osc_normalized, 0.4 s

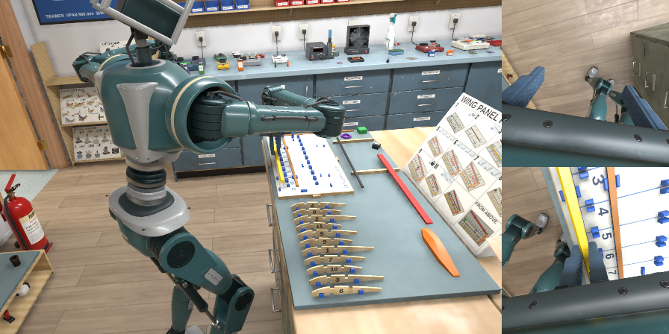R 420 -76 57, 0 0 -100, 76 -65 0, 11. L 333 445 193, 0 1 -100, 40 -92 -1, 110. Base. Camera -388 -870 637, 57 66 -49, 73 -68 -6

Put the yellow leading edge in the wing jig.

[-0.005, -0.001, -0.044, 0.005, 0.008, 0.000, 1.00, 0.000, 0.000, 0.000, 0.000, 0.000, 0.000, -1.00, 0.000, 0.000, 0.000]
